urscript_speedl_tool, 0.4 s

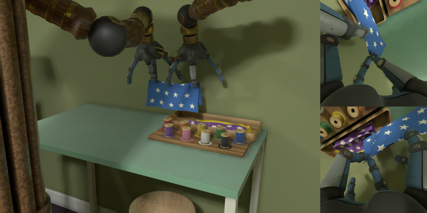R 149 236 1271, 16 94 30, 10 -32 94, 0, tips 0 -31 177, 115 0 177, 1 -13 172, -115 0 177. L -26 240 1329, 15 94 30, -10 32 -94, 0, tips 0 0 179, 116 0 177, 1 -18 180, -115 0 177. Base. Camera 1232, 0 27 96, 100 0 0

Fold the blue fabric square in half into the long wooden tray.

speedl(in_tool([-0.080, -0.043, 0.001, 0.00, 0.00, 0.00]), a=5) # right
rq_move(255) # right
set_thumb([0.000, 0.000, 0.000]) # right
set_index([0.000, 0.000, 0.000]) # right
set_middle([0.000, 0.000, 0.000]) # right
set_ring([0.000, 0.000, 0.000]) # right
speedl(in_tool([0.080, 0.040, 0.003, 0.00, 0.00, 0.00]), a=5) # left
rq_move(254) # left
set_thumb([0.000, 0.000, 0.000]) # left
set_index([0.000, 0.000, 0.000]) # left
set_middle([0.000, 0.000, 0.000]) # left
set_ring([0.000, 0.000, 0.000]) # left
set_base([0.000, 0.000, 0.000])
